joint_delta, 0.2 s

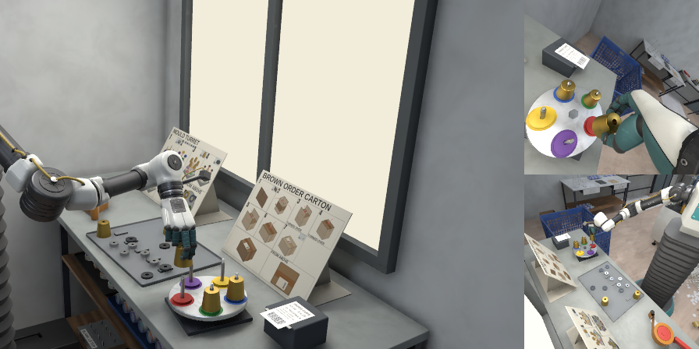R joints 1 55 90 21 -107 113, 309 -634 181, 0 0 -100, -47 -88 0, 33, tips 14 23 124, 23 71 126, 5 71 125, -10 43 56, -22 42 51. Torso joints 438. Base. Camera -661 -1509 827, 79 53 -31, 57 -82 7

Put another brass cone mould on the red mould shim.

R482537480556498558485t503535487i498480494m500483494r500500500l501500501
